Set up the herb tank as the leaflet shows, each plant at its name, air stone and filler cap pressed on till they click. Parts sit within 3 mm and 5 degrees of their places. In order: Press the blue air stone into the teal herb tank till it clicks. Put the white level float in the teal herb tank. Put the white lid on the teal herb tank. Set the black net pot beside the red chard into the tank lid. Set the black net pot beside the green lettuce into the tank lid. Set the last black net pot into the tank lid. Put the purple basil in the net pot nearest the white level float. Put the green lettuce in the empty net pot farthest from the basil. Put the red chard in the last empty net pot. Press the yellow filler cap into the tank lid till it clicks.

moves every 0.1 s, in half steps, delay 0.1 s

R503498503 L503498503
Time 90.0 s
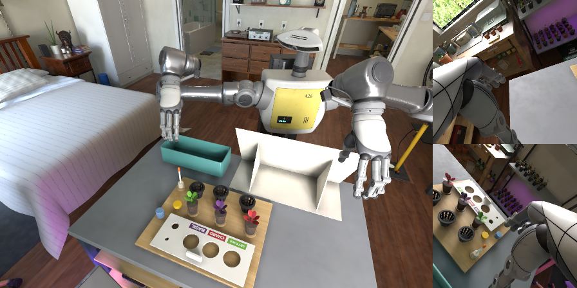C537 R466601414500600500497500400104t509490633i525612635m507613635r489613631e441606503 L584591346500600500503500600104t509510633i525388635m506387635r489387631e666569400

R503496503 L503496503
R503488503e500490500 L503490503e496492499
R503478503e500480500 L503480503e496484499
R503470503e500470500 L502470504e496474499
R503464503e500464500 L502462504e496466499
R503454503e500456500 L503454503e496458499
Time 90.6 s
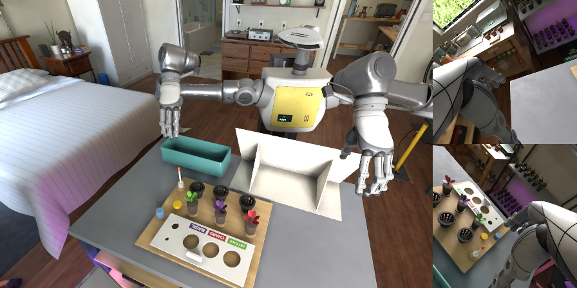C537 R466597414500600500497500400104t509490633i525612635m507613635r489613631e441602503 L584587346500600500503500600104t509510633i525388635m506387635r489387631e665566400

R502446504e500450497 L503448503e494454500
R503444503e500450497 L503446503e493454499
R502448501e500450497 L503448503e493456499
R502454501e500452500 L502454501e496458499
R503456503e500456500 L502456501e496458499
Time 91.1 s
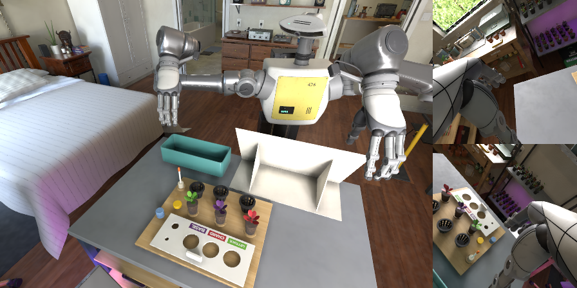C537 R466585414500600500497500400104t509490633i525612635m507613635r489613631e441590502 L584574346500600500503500600104t509510633i525388635m506387635r489387631e665554400

R503454503e500456500 L503456503e496458499
R502452504e500454500 L503454503e496458499
R502452504e500454500 L503452503e496458499
R503456503e500456500 L502454504e496458499
R503454503e500454500 L502456504e496458499
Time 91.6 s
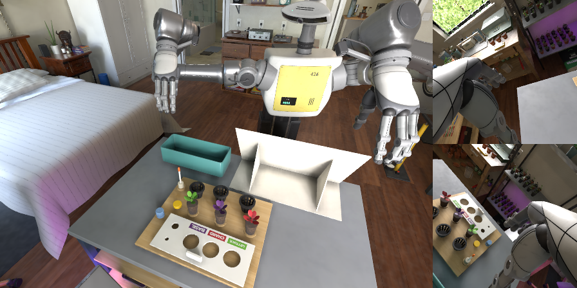C537 R466573414500600500497500400104t509490633i525612635m507613635r489613631e441578503 L584563346500600500503500600104t509510633i525388635m506387635r489387631e665542400

R503456503e500456500 L503458503e496458499
R503452503e500454500 L503454503e496458499
R503456503e500456500 L503454503e496458499
R503454503e500454500 L503454503e496458499
R503454503e500454500 L503454503e496458499
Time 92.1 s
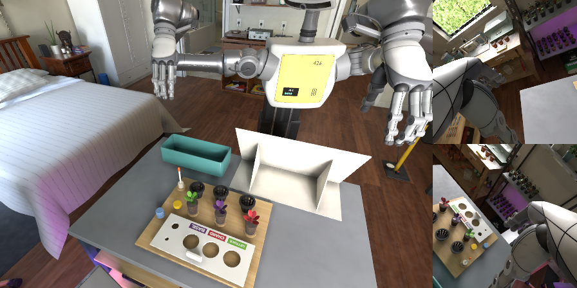C537 R466562414500600500497500400104t509490633i525612635m507613635r489613631e441567503 L584551346500600500503500600104t509510633i525388635m506387635r489387631e665531400

R503452503e501452498 L503452503e496458499
R503452503e500454500 L503454503e496456499
R503454503e500454500 L503456503e496456499
R503454503e500454500 L503454503e496456499
R502454504e500454500 L505452504e496458499
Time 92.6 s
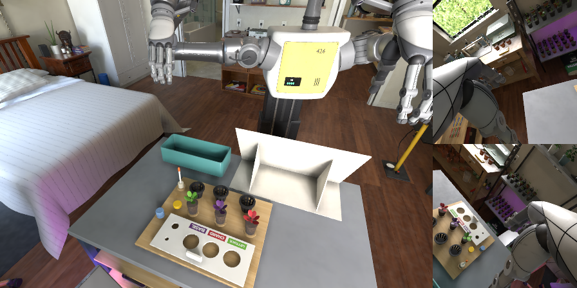C537 R466550414500600500497500400104t509490633i525612635m507613635r489613631e441555503 L584540346500600500503500600104t509510633i525388635m506387635r489387631e665519400

R502454504e500456500 L503454505e496458499
R503452503e500454497 L502454504e496458499
R503452503e500452497 L503452503e496456499
R503454503e500452500 L503456503e496458499
R503462503e500460503 L503464503e497464497
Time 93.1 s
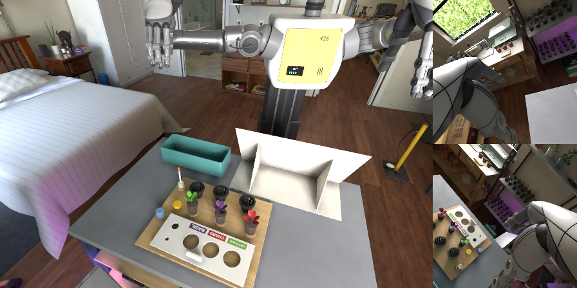C537 R466538414500600500497500400104t509490633i525612635m507613635r489613631e441544502 L584528346500600500503500600104t509510633i525388635m506387635r489387631e665507400

R503470503e500468503 L503472503e497470497
R503482503e500480500 L503480503e498480499
R503492503e500490500
hold
hold
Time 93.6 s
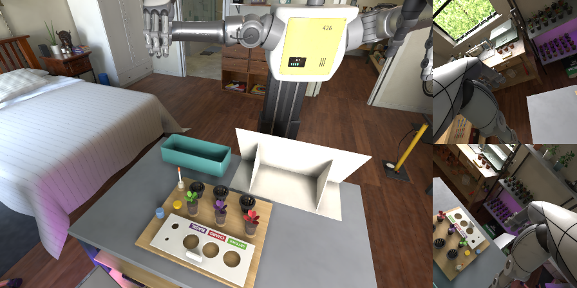C537 R466532414500600500497500400104t509490633i525612635m507613635r489613631e441537503 L584522346500600500503500600104t509510633i525388635m506387635r489387631e666500399

hold
hold
B499500496
B494500483
R503496505 B488501465
B483502451
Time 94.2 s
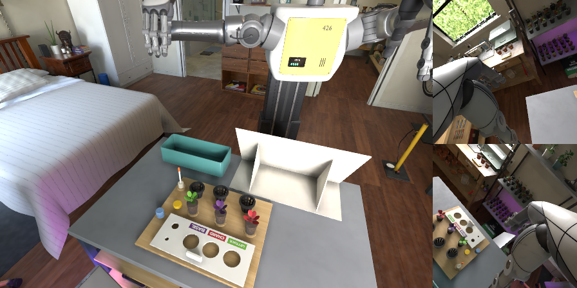C537 R465532417500600501495501400104t509490633i525612635m507613635r489613631e441537507 L581522347500600500505500600104t509510633i525388635m506387635r489387631e663500399

B482502448
B484502455
B490501470
hold
hold
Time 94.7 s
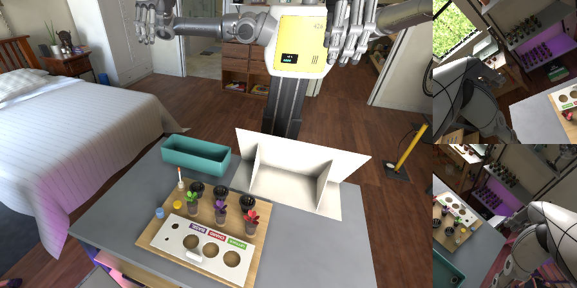C537 R452532449501600499479500402104t509490633i525612635m507613635r489613631e443537539 L555521362501600499520500598104t509510633i525388635m507387635r489387631e646500398

hold
R501498503
hold
hold
hold
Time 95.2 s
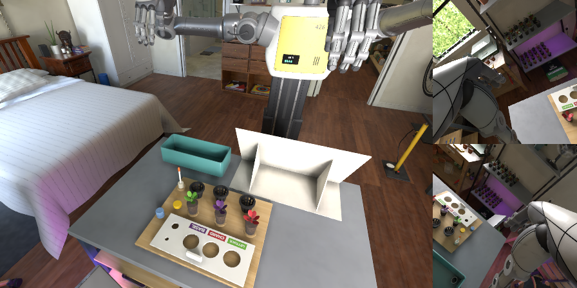C537 R452532447500600500479500402104t509490633i525612635m507613635r489613631e443537540 L556522359500600500520500598104t509510633i525388635m506387635r489387631e646500398

hold
hold
hold
hold
Rr500499500
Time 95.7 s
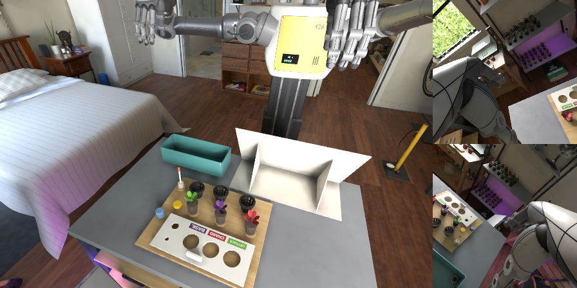C537 R452532447500600500479500402104t509490633i525612635m507613635r489613631e443537539 L556522359500600500520500598104t509510633i525388635m506387635r489387631e646500398

Rr499481501
Rr499449488
Ri501500500r500435456
Rr501455447
Rr502484460
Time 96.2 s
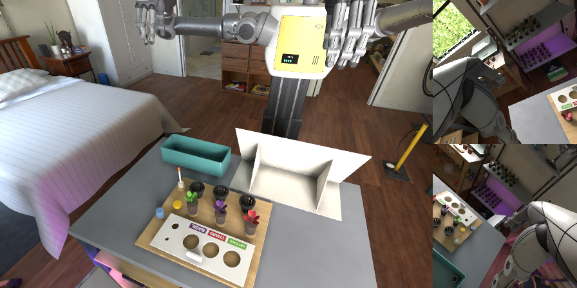C537 R452532448500600500479500402104t509490633i525612635m507613635r488559616e443537540 L556522360500600500520500598104t509510633i525388635m506387635r489387631e646500398

Rr501498484
Rr501499493
R502500504t500501500i500499500m500499500r500501495
R503518499500502500500
R504540493500504500500t500503501i500498501
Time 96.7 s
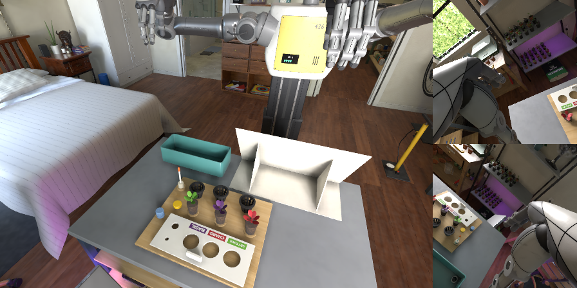C537 R452532447500600500479500402104t509490633i526612635m507613635r489543573e443537540 L556522360500600500520500598104t509510633i525388635m506387635r489387631e646500398

R504568486500506500500t500503501
R502590480500508500500t500508502i500496501m500497500r500500499
R502602473499508502500t500501500i500499500m500499500r500499500
R503604467499508502500t500502499i500497499m500496500
R506602459499510502500t500501499i500497499m500495500
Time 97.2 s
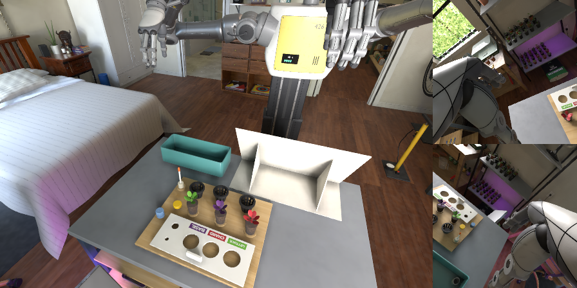C537 R452551443500600501474501404096t510496635i526608636m506610635r489544571e444545542 L556522360500600500520500598104t509510633i525388635m506387635r489387631e646500398

R505598452498510499500t500503500i500496500
R504592442497510501500t501504500i500495500m500495500
R502586434497510501500t501504500i500495500m500495500
R501580427497510501500i500495500m500495500
R503574420497508501500t501504500i500496500m500495500r500501500e493532422
